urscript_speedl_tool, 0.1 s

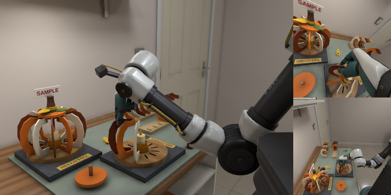R -88 260 699, -18 98 1, -27 -6 96, 0, tips 15 38 125, 16 56 126, 7 44 65, -10 41 59, -22 41 53. Base. Camera 422, 0 25 97, 100 -1 0

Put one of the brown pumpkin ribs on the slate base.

speedl(in_tool([0.000, 0.000, 0.000, 0.00, 0.00, 0.00]), a=5)
rq_move(236)
set_thumb([-0.001, -0.038, 0.001])
set_index([0.000, 0.037, 0.000])
set_middle([0.000, 0.006, 0.014])
set_ring([-0.003, -0.009, 0.030])
set_little([-0.005, -0.009, 0.013])
set_base([0.000, 0.000, 0.00])
